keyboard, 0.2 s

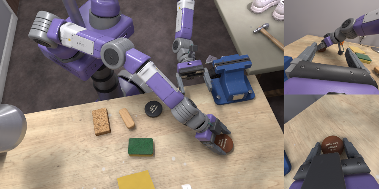R 216 888 315, 65 71 -27, -38 0 -93, 76. L 128 792 492, 14 0 -99, -99 0 -14, 94. Camera 920, -9 85 52, 99 10 0

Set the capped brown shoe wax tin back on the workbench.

R> z11
